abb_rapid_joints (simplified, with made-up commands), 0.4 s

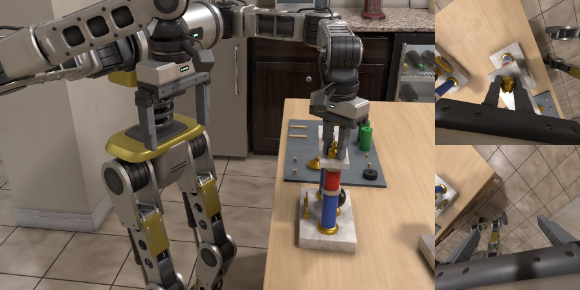R joints 114 66 -90 105 -74 109 -138, 393 -320 366, 0 0 -100, 0 -100 0, 110. L joints 90 7 -87 65 -91 93 -43, 518 6 233, 0 0 -100, -98 19 0, 24. Torso joints 467. Camera 886 -790 668, -59 68 -44, 76 65 -3
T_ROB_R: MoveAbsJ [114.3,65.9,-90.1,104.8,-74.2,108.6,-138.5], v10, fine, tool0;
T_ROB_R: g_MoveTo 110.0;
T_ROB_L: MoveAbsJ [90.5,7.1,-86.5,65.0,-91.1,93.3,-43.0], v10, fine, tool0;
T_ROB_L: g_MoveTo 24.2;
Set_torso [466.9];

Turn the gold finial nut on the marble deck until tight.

T_ROB_L: MoveAbsJ [90.6,7.4,-86.7,65.3,-90.9,93.1,-90.8], v10, fine, tool0;
T_ROB_L: g_MoveTo 14.8;
